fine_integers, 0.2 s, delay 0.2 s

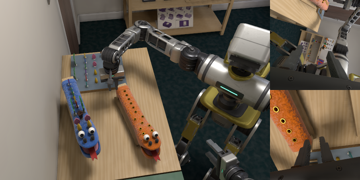R 305 -470 158, 0 0 -100, 80 -60 -1, 22. L 328 57 203, -44 -84 -31, -15 -27 95, 56. Base. Camera 887 134 1107, -51 -41 -76, -63 78 1
30504,-47049,15812,-28072,-13980,21,2164,32839,5694,20267,18380,-4584,-3251,5596,0,0,0

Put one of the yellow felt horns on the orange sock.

27963,-56090,12583,-28385,-13409,-20,2164,32838,5676,20236,18382,-4584,-3254,5596,0,-3,-2
